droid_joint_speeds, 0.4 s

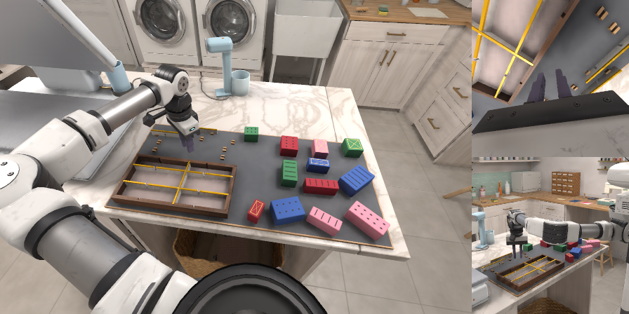R joints -76 98 92 98 82 87 20, 708 236 950, 0 0 -100, 67 75 -1, 22. Torso joints 662. Base. Head 9 49. Camera 247 12 1451, 65 10 -75, 15 -99 0

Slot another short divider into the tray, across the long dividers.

[0.65, -0.08, 0.02, -1.02, 0.05, 0.10, 1.82, 0.80, 0.000, 0.000, 0.000, 0.000, 0.00, 0.00]
